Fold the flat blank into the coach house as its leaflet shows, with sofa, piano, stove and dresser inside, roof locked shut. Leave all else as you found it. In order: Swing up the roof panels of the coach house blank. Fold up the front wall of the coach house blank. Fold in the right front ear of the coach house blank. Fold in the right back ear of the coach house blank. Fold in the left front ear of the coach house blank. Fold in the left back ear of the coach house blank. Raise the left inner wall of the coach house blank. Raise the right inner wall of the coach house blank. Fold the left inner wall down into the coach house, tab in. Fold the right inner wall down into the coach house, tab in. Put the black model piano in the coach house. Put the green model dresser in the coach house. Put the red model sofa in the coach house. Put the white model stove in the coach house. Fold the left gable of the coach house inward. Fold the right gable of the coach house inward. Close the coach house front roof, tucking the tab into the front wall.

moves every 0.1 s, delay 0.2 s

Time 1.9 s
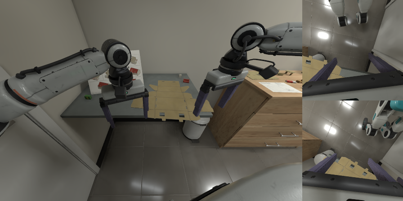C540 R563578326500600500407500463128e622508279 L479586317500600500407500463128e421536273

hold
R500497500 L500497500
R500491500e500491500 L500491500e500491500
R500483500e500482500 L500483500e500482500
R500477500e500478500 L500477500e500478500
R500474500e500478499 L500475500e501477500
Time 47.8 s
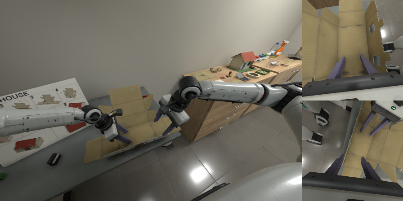C540 R514609325471595514456474586069e608548306 L469633326537591518544501410060e403534263

R507535503
R502527503500500500500
R500517502e498502501
R500508502
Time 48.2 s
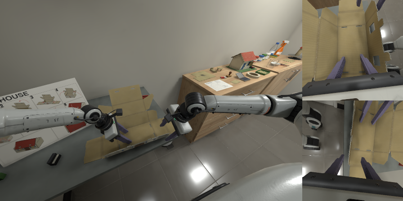C540 R520624326470594516469474592069e613552301 L469633326536591518544501410060e403534263

hold
R500501500
hold
hold
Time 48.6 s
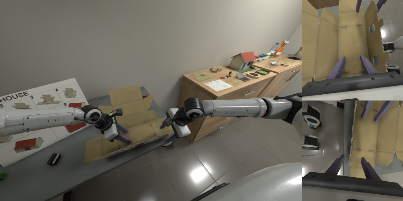C540 R520629327470594517469474591069e612552301 L469633326536591518544501410060e403534263

R499500515499499501500
R498501529498498502500
R495501531496498502500
R491501527495499502500
R485501524495499503500
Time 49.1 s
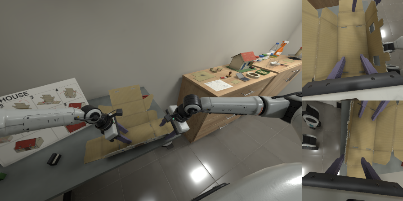C540 R519629333469594515468475591069e611552302 L469633326536591518544501410060e403534263

R480502520495499503500
R475502513495500502500
R471502506496500501500
R472502498496499501500
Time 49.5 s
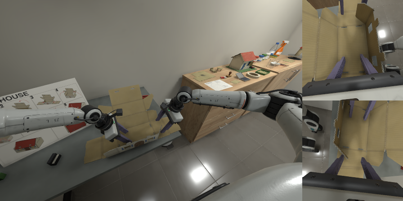C540 R513629343465594505467482593069e604555308 L469633326536591519544501410060e403534263

R476502491495499501500
R479502486495500501500
R482502485496500501509
R487502488497499500500
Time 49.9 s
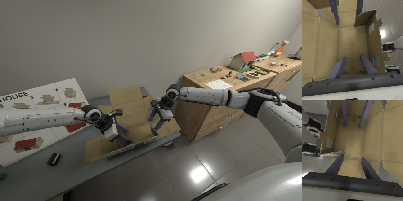C540 R501630342464593498466489593069e594557313 L469633326536591518544501410060e403534263

R491501493498499500519
R494501498
R496501501499500500500
hold
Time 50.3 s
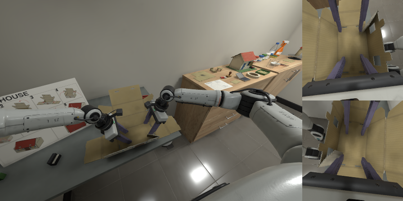C540 R495630337464593493465493593088e589559315 L469633326537591518544501410060e403534263

R502500502
R518499506499500502500
R536498512499500505500
R546498519501501507500e540492480
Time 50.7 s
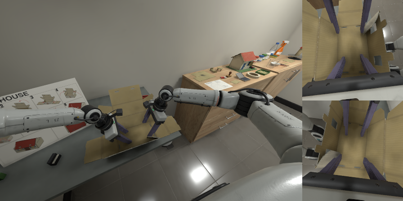C540 R495630337464593493465494593087e589559315 L469633326537591518544501410060e403534263

R546499523502501508500
R537499530503501509500
R526499536503501509500
R510500538
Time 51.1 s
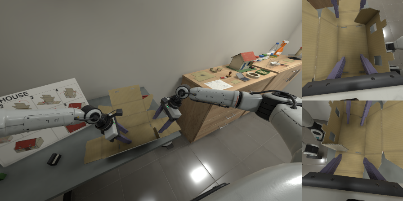C540 R515629346453588495467488594088e606556305 L469634326537591519544501410060e403534263

R495500535
R484500526500500500500
R480501516
R475501504
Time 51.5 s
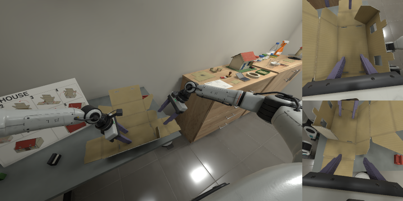C540 R518629360447585496468484593088e602558308 L469634326536591518544501410060e403534263

R474501492501500500480
R490501480
R509502473501501499460
R515502474503501498500
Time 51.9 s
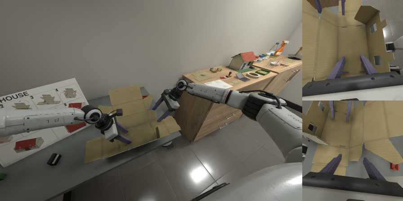C540 R508629362447585496468484593088e595560312 L469634326537591518544501410060e403534263

R512506473502500497469
R503504478502501498500
R496503481502501498485 L501509498
R485504480502500498500
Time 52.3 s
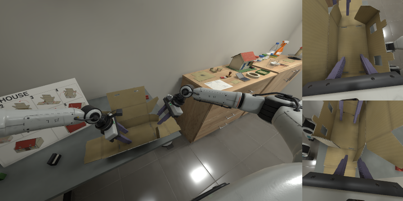C540 R512629350449586502469480593031e606557305 L469634326537591518543501410060e403535263

R476505481501499497493e490500508
R467505485500498498500
R462505490500497499500
R463504494500497499500
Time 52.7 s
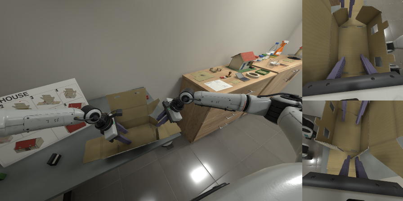C540 R507629345453588508472476593021e603557307 L468634326536592518544500410060e402534264

R515499505500501500500 L499501500499500500500
R530498509
R514499503 L500501500
R498500500
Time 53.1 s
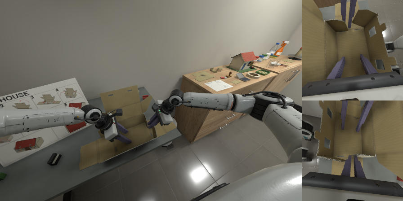C540 R506630344455589509473477593011e604557306 L468633325536592517544500410060e403534263

hold
L499501500
R500500500
hold
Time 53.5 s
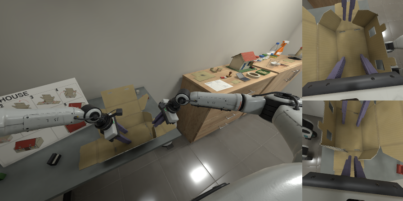C540 R506630344454588508472477593011e604557307 L468633325536592517544500410060e403534263

hold
R509501503498494501513 L500505500
R517501507496488503529 L501509501
R511500513496491503500 L501510500
